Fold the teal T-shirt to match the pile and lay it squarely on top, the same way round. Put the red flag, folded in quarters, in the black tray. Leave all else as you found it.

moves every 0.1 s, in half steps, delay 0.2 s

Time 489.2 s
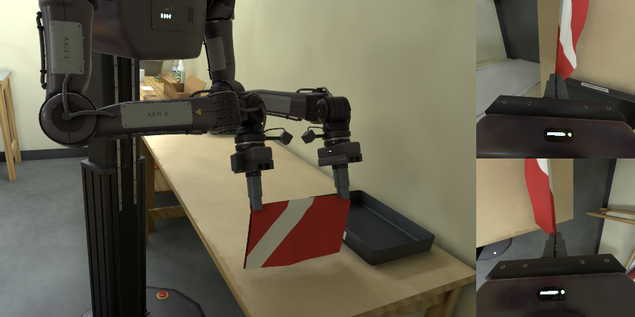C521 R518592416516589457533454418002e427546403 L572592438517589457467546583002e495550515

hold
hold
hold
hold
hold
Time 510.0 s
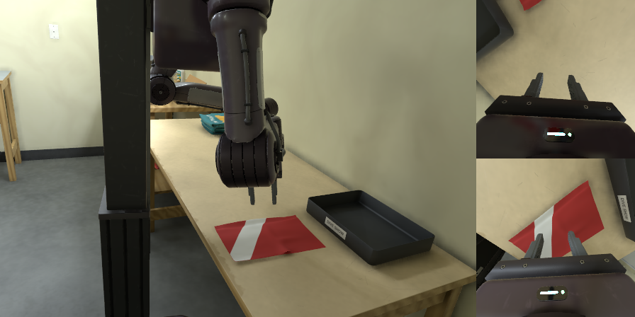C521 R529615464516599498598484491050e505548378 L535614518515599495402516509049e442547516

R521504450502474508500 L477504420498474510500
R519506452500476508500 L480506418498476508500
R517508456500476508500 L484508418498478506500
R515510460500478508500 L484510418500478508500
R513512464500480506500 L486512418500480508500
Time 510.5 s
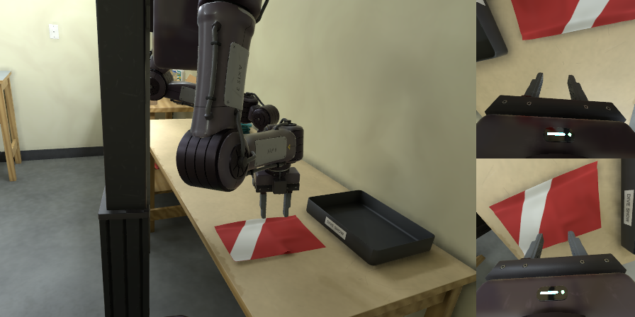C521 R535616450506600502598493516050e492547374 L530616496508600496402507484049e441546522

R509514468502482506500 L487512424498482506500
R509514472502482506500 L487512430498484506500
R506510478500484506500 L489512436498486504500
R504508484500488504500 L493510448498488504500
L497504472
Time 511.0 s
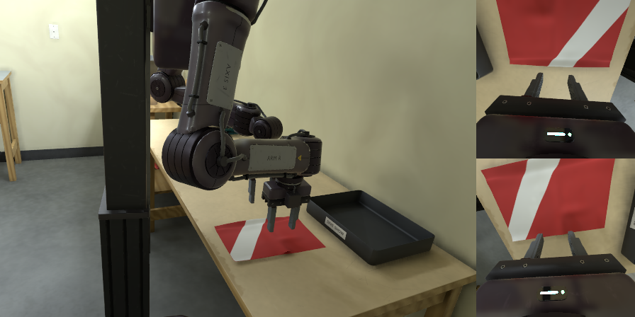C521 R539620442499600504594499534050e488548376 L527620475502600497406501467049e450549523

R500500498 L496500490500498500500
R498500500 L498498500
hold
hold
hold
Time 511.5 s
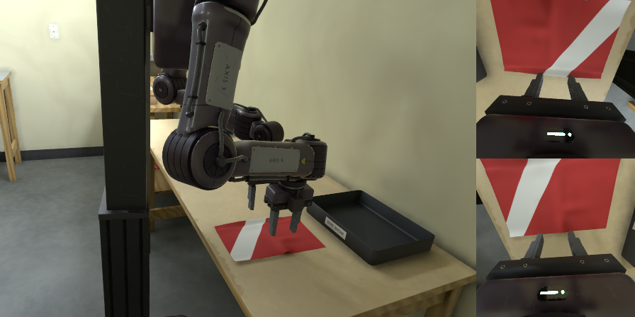C521 R539621441499600504593500536050e488548376 L527621472501600497407500464049e452549522

hold
R498498502 L498500502
hold
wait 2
R498508500 L500508500
R498516500500498500500 L500518500
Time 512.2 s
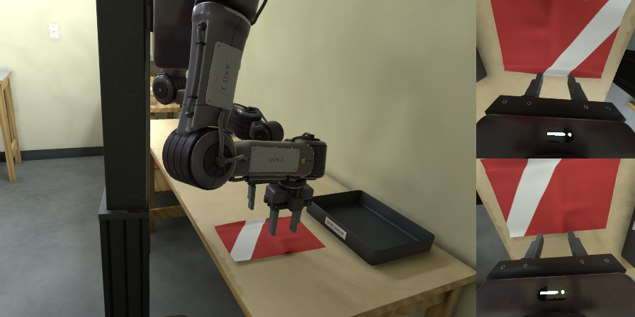C521 R539621441499600504593500536050e488548376 L527621472501600497407500464049e452549522

R500526502 L500526498
R500534502 L498532498
R498538500 L498536500
R498534500500500500500 L500536500
R498526502 L500528500
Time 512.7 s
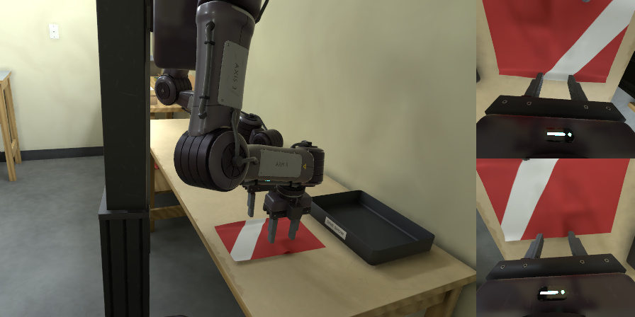C521 R539628441498600504593500537050e493547373 L527627472501600497407500464049e454550522

R500518500 L498518500
R498510500 L498510500
R498502500
hold
hold
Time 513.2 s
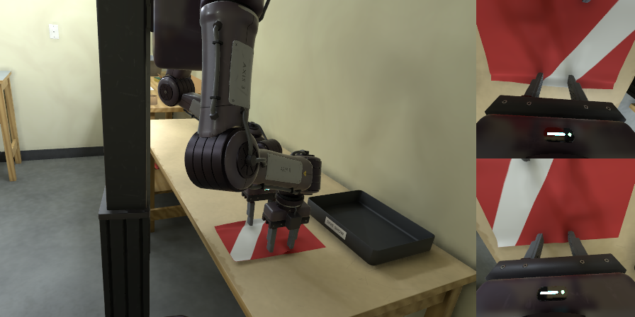C521 R539633441498600504593500537050e497547372 L527633471501600497407500464049e456550522

hold
hold
L496500502
hold
L498498502
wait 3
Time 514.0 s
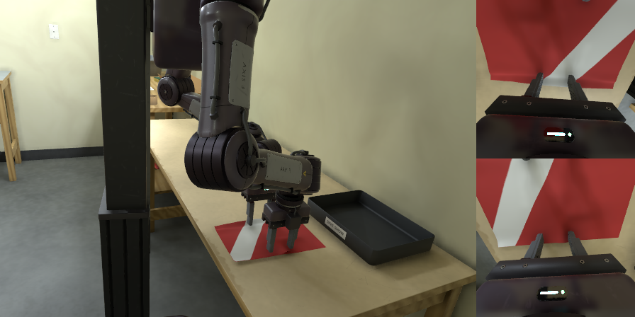C521 R539633441498600504593500537050e497546372 L527633472501600497407500464049e456550522

R498500500 L498500500
R498502500 L498502500
R498506500 L498504500
R498506502 L498504500
R500504502 L500504500
R500504500 L500504500
R498504500 L498504500
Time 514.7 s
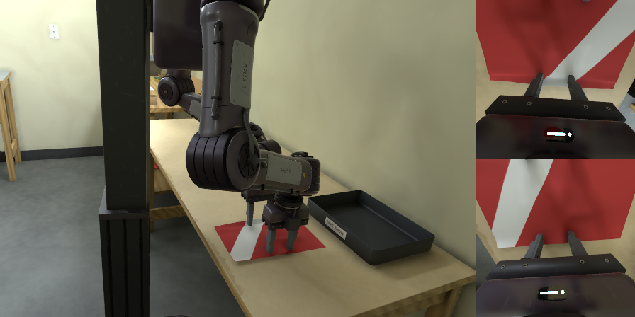C521 R539634441498600504593500537050e498546372 L527634472501600497407500464049e456550522

R496504500 L498504500
R496504500 L498504500
L498506500
hold
hold
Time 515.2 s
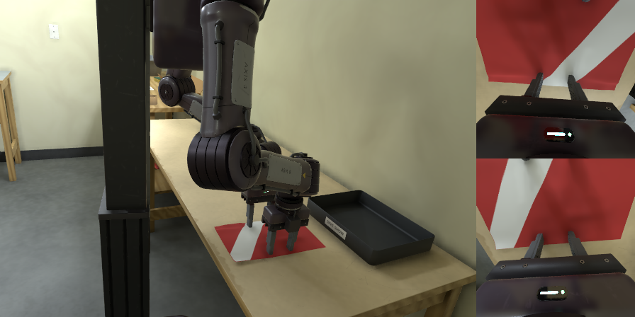C521 R539635441499600504593500537050e498546372 L527635472501600497407500464050e456550522

hold
L498504500
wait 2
R496504500500500500495 L498504500498500500494
hold
R496504500500500500495
hold
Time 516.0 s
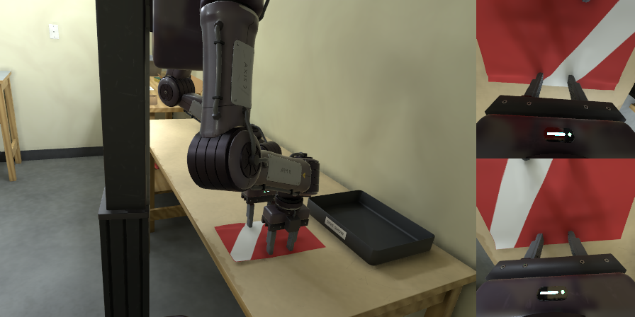C521 R539635441499600503593500537050e498546372 L527635472501600496407500464049e456550522

L498506500
hold
R498504500500500500494 L496506500500500500495
hold
L496504502
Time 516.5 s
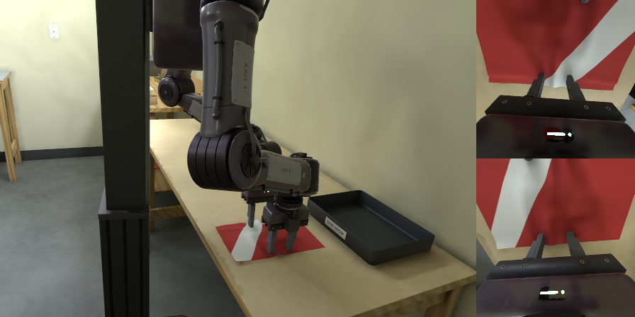C521 R539635442499600503593500537040e498546372 L527635472502600496407500464039e456550522

hold
R496502500502500500495 L498506500500500500495
hold
R498504498 L496506502
hold
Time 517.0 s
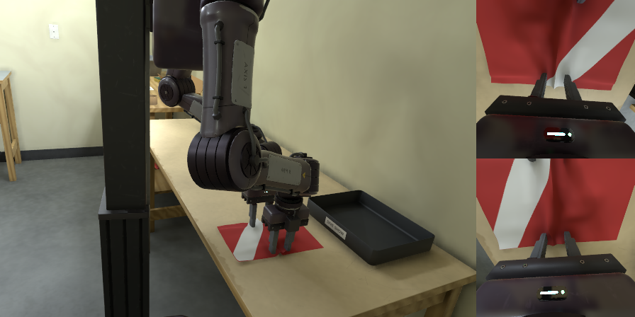C521 R539635442499600504593500537034e498546372 L527635472501600496407500464034e456550522

R498504498500500500495 L496504502500500500495
hold
L498506502
hold
R496504500498502500495 L496506502500500500494
hold
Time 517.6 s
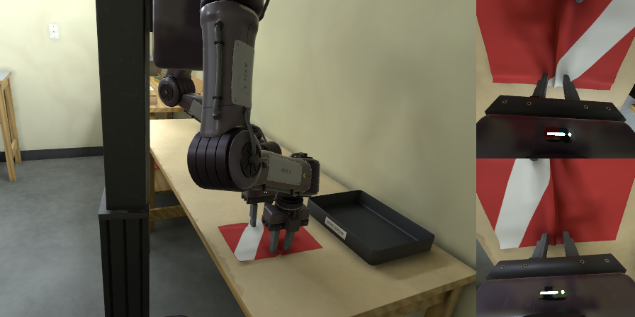C521 R539635442499600504593500537030e498546371 L527635472502600496407500464029e456550522

R498506500500500500500
hold
R496504498500500500494 L496506502500500500495
hold
hold
L496504502
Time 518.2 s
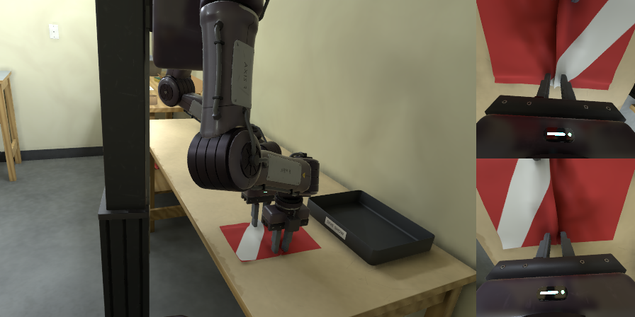C521 R539635442499600503593500537019e498546372 L527635472502600496407500464019e456550522

R498504500500500502495 L496504502500500500494
L498506502
hold
R496504498
R496504498500500500493 L496506502500500500493
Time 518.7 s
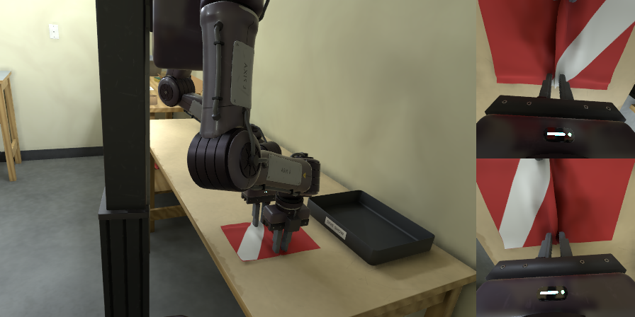C521 R539635442498600503593500537014e498547372 L527635472502600496407500464014e456550522

R496504498500500500493 L496506502500500500493
R496504498500500500495
L496504502
L496504502500500500495
hold
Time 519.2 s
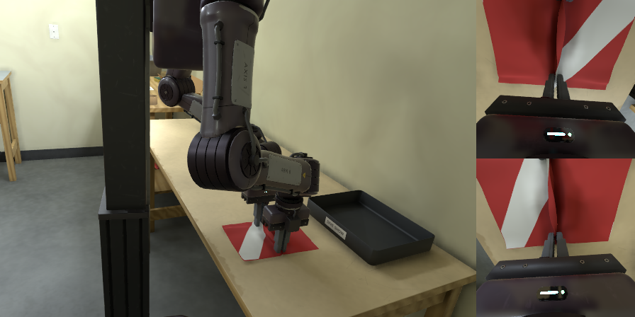C521 R539635442499600503593500537005e498547372 L527635472502600496407500464005e456550522

L498506502
hold
R498506500
hold
L498504502
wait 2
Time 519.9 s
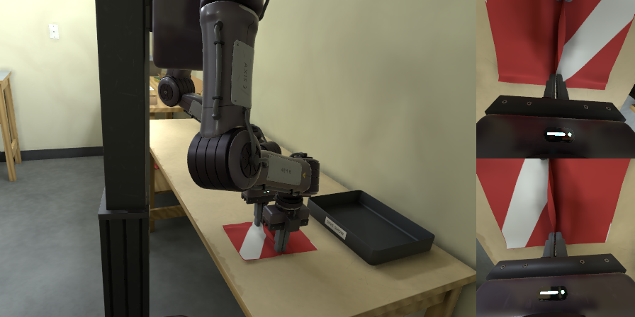C521 R539635442499600503593500537002e498547372 L527635472502600496407500464002e456550522

R496498498502500498500 L496498502500500498500
R496490498502500496500 L496490502502500496500
R496482500502500496500 L496482500502500496500
R496478498502500494500 L498478500502500494500
R498476500502500494500 L496478502502500494500
R498476500502500494500 L498476502502500494500
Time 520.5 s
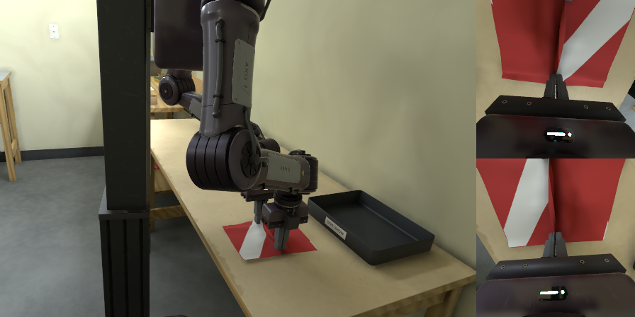C521 R539633441501600505593497537002e498546369 L527633472504600497407503464002e456550524

R500474500502500492500 L498474500502500494500
R500472500504500492500 L500472500504500492500
R498472500504502492500 L498472502504500492500
R498470500502502492500 L500470502502500492500
R500468500502500492500 L500468500502500490500
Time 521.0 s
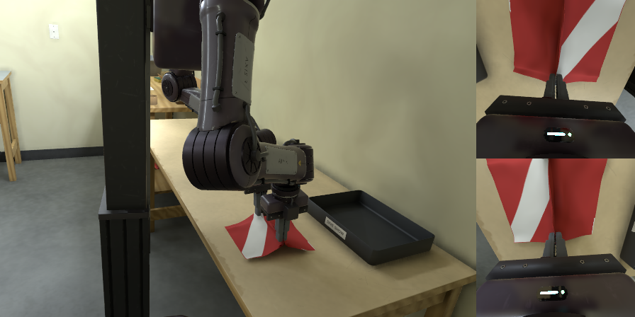C521 R539625441508599508593490537002e497543364 L527625472511599500407510464002e457548531

R500468500504500490500 L500466502504500490500
R500466500504500490500 L500466502504500490500
R502464500504500490500 L502464500504500490500
R500464502504500490500 L500464500504500490500
R502462502504500488500 L502462502504500490500
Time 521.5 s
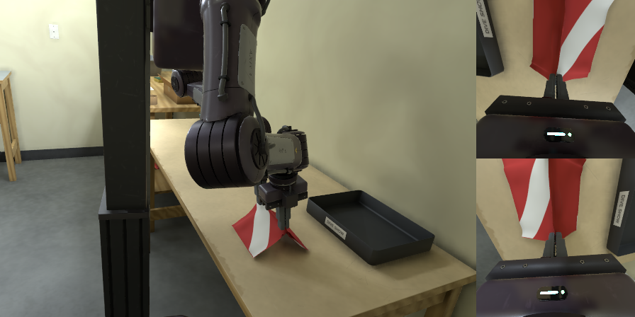C521 R539615441517598512591480536002e499537355 L528615472521598504409521464002e464545542

R508460502504500488500 L506460504504500490500
R514456504504500488500 L512456504504500490500
R520454506504500488500 L518454506504500488500
R526454508504500488500 L526454508504500488500
R532456511504500488500 L532458511506500488500
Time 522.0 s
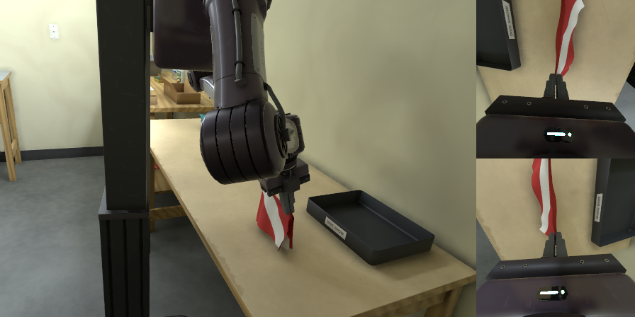C521 R542605442527595515589469535002e503532350 L530605473530595507411530465002e474542549

R538460511504500488500 L536462511506500488500
R540468511504500488500 L540468513504500488500
R542478513504500490500 L542476513502500490500
R552482515502498494500 L550482513502498496500
R560488517 L558488513500498500500
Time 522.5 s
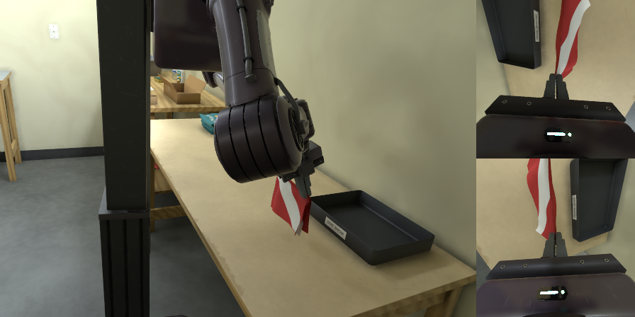C521 R554594446538590520584458533002e508531350 L542594476541591511416542467002e486537553

R568490517498498502500 L564492517498498502500
R576492517498498504500 L574490519500496502500
R580494521498498504500 L580492521
R586494524498498502500 L584494524500498500500
R586494522498498502500 L582496522498498502500
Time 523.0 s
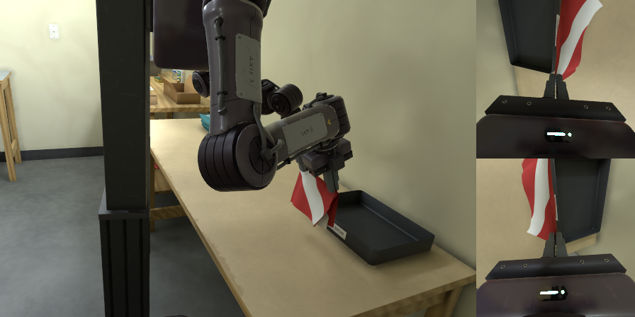C521 R571592450536591520584459535002e503543365 L559591480539591512416541465002e479544544

R582496522500498502500 L576496519498496502500
R574496519500498502500 L572496519
R570496517498498502500 L570498519500500502500
R570500519498500502500 L570500519498500504500
R570502519498502502500 L570502519
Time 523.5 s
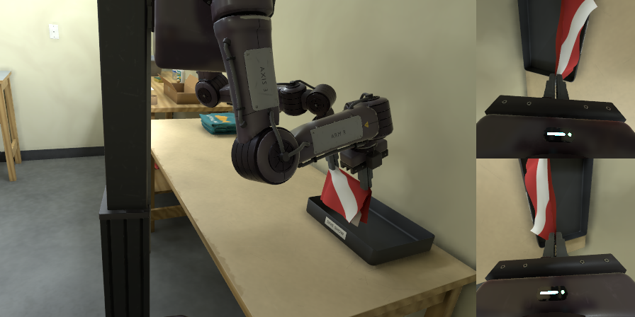C521 R594591456533592520585462537002e514549387 L581591487536592512416538463002e484549529

R568502517498500502500 L568504519498500502500
R566502517498500502500 L564504517498500502500
R560504517498500502500 L560504517498500502500
R554506517500500502500 L554504517500500502500
R548506515500500502500 L548506515500500502500
